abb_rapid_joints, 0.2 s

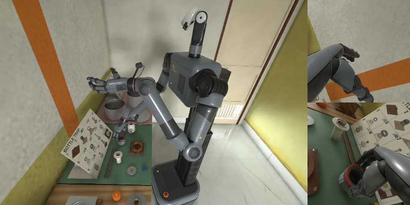R joints 0 28 -37 87 21 -34 3, 481 -169 69, 0 1 -100, 86 50 0, 62, tips 17 7 124, 27 86 125, 6 86 124, -13 41 61. L joints 18 22 -8 136 -162 57 -60, 536 16 679, 51 -85 14, -85 -48 22, 96, tips 17 13 122, 29 -106 123, 6 -107 125, -18 -107 121. Torso joints 878. Base. Camera 501 663 930, -28 -79 -54, -95 30 4
T_ROB_R: MoveAbsJ [0.0,27.8,-36.6,87.2,21.5,-34.1,3.2], vmax, fine, tool0;
T_ROB_R: g_MoveTo 62.2;
T_ROB_R: Set_thumb [17.1,7.1,123.6];
T_ROB_R: Set_index [27.1,85.9,124.6];
T_ROB_R: Set_middle [5.6,85.6,124.3];
T_ROB_R: Set_ring [-13.3,40.9,60.6];
T_ROB_L: MoveAbsJ [18.4,21.9,-8.4,135.8,-162.3,57.1,-60.1], vmax, fine, tool0;
T_ROB_L: g_MoveTo 96.0;
T_ROB_L: Set_thumb [16.8,12.6,122.0];
T_ROB_L: Set_index [29.1,-106.0,123.5];
T_ROB_L: Set_middle [5.6,-106.9,124.6];
T_ROB_L: Set_ring [-18.0,-107.0,121.0];
Set_torso [877.8];
Set_base [0.0,0.0,0.0];

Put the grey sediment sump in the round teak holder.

T_ROB_R: MoveAbsJ [-0.4,28.3,-36.3,88.9,21.4,-35.2,3.6], vmax, fine, tool0;
T_ROB_R: g_MoveTo 47.4;
T_ROB_R: Set_thumb [17.6,13.8,123.6];
T_ROB_R: Set_index [27.2,83.5,124.6];
T_ROB_R: Set_middle [5.6,82.4,123.9];
T_ROB_R: Set_ring [-13.2,41.3,59.7];
